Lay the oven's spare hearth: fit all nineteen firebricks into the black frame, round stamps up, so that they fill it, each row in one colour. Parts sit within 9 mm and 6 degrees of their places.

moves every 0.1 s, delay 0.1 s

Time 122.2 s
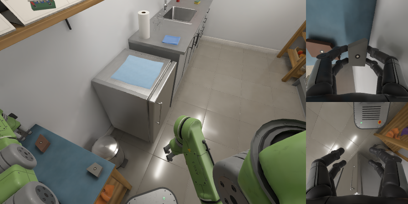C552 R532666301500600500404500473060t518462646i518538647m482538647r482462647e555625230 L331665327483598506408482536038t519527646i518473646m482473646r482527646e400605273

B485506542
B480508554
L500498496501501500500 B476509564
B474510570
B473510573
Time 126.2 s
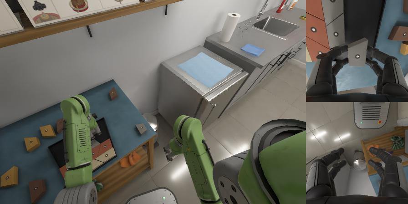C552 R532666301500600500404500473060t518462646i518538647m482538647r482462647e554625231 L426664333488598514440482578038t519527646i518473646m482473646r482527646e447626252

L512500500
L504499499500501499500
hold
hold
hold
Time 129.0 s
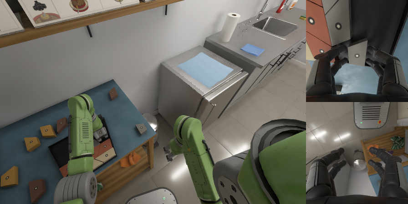C552 R532666302500600500404500473060t518462646i518538647m482538647r482462647e554625232 L430675333505600494443508582048t519532646i518468646m482468646r482532646e445625260

L501495498489500493500r500501500
L504497493495500496500
L509498486
L512498482
Re500501501 L512499482e507497484
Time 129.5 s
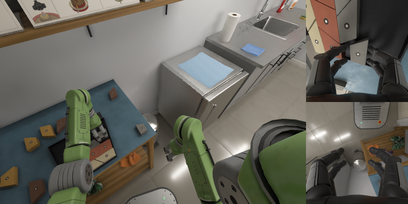C552 R532666301500600500404500473060t518462646i518538647m482538647r482462647e555625231 L433673329514597480444524579050t519533646i518467646m482467646r482533646e442618267

L510500486499500500500
L506500492
hold
hold
hold
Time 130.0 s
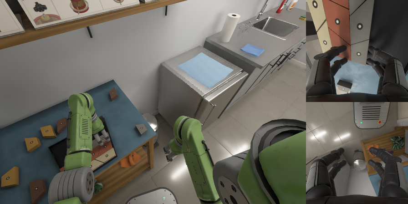C552 R532667301500600500404500473060t518462646i518538647m482538647r482462647e555626231 L436674324514597480444525579051t519534646i518467646m482467646r482534646e444618262

hold
hold
Lr500499500
L500497499r500498500
L499492501501500500500t500498501r500498501
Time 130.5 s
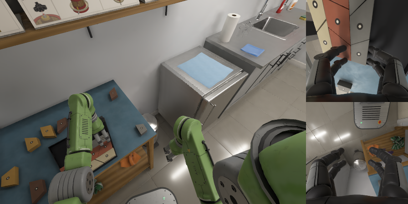C552 R532667301500600500404500473060t518462646i518538647m482538647r482462647e555626231 L436674324514597480444525579051t519534646i518467646m482467646r482534646e444618262

L500486501504500503500t500500501i500498500m500498500r500500501
L501480500508499506500t500501500
L506480499511495509500
L514487501512489510500r500501499
L527494505509479508500
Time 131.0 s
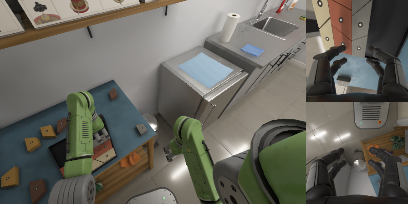C552 R532667301500600500404500473060t518462646i518538647m482538647r482462647e555626231 L437666326505600493438508578053t519534647i518465646m482466646r482534647e446618257

L540496510505467505500
L550497515501458502500
L555498517500453500500
L558499516500451499500e518502521
L558500515501451499500e519499520
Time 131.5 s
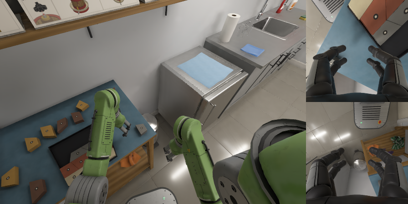C552 R532667301500600500404500473060t518462646i518538647m482538647r482462647e555626231 L461664332499600500402499520053t519535647i518465646m482465646r482535646e454625258

L554501514501454499500
L547502512501460499500
L536502509500470499500
L521501505500481499500
L509500502501491499500
